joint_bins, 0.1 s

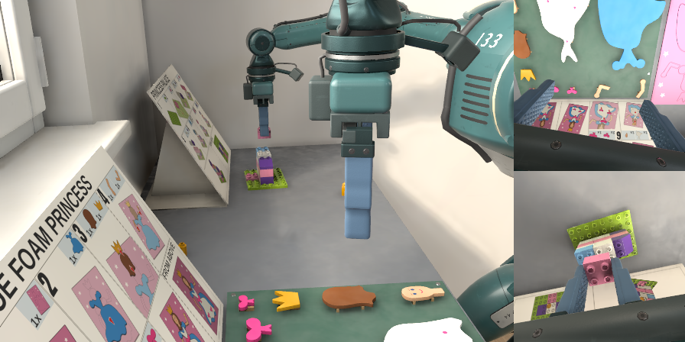R joints 104 55 -111 76 100 -83 6, 528 -395 130, -1 0 -100, -22 98 0, 31. L joints 24 115 -6 125 120 -93 29, 287 384 269, 0 0 -100, 0 100 0, 110. Torso joints 264. Base. Camera 281 865 461, 20 -93 -32, -98 -19 -4

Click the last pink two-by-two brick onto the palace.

124 127 128 123 127 130 121 3 128 128 128 128 128 128 128 255 127 128 128 128
